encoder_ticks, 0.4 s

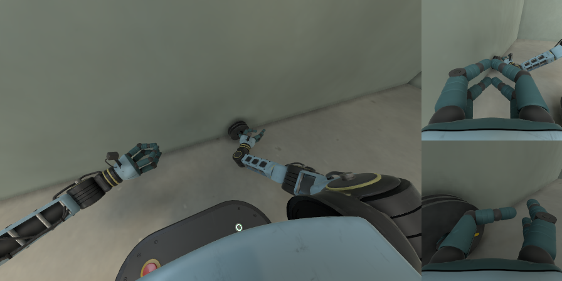R joints 20 30 -48 54 118 68 39, 555 -471 87, 69 -73 0, -73 -69 1, 25, tips 18 25 104, 19 66 131, -19 66 131, -19 -92 115. L joints 47 62 -80 112 15 21 133, 460 48 288, 37 -93 -5, -93 -37 0, 0, tips 19 5 130, 19 -8 130, -19 -7 131, -19 6 130. Torso joints 18. Base. Head -22 52. Camera 121 -28 712, 57 -23 -79, -38 -93 0
2275,2393,1498,2662,3387,2824,2487,25,18,25,104,19,66,131,-19,66,131,-19,-92,115,2585,2754,1138,3323,2216,2290,3562,0,19,5,130,19,-8,130,-19,-7,131,-19,6,130,18,0,0,2048,1796,2639

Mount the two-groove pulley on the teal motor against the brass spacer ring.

2269,2355,1500,2689,3376,2861,2449,25,18,24,104,19,66,131,-19,65,131,-19,-95,113,2585,2755,1139,3323,2216,2290,3562,0,19,4,129,19,-4,129,-19,-4,129,-19,4,129,19,0,0,2048,1796,2639
